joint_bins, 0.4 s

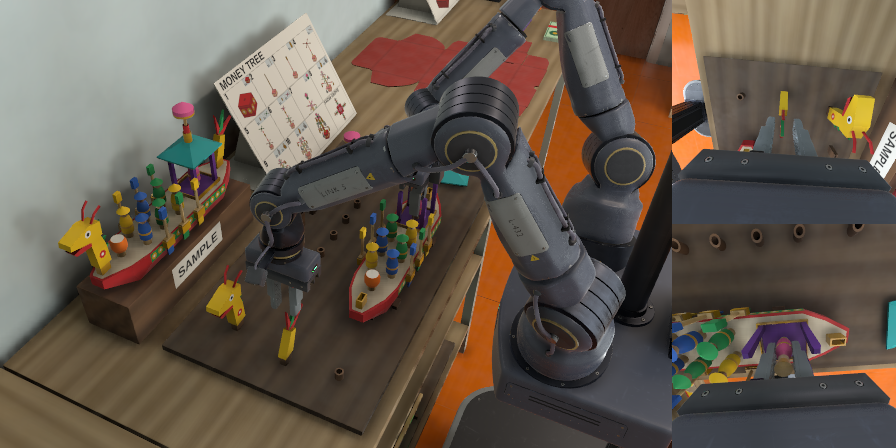R joints -16 34 3 112 -29 44 41, 405 -101 876, 0 1 -100, 0 -100 -1, 22. L joints -12 30 -27 92 -8 56 82, 487 302 929, 0 0 -100, 100 -1 1, 25. Torso joints 488. Base. Camera 81 943 1746, 33 -68 -65, -90 -44 0

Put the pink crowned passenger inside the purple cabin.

128 128 128 128 128 128 128 73 128 128 128 128 128 128 128 59 128 128 128 128
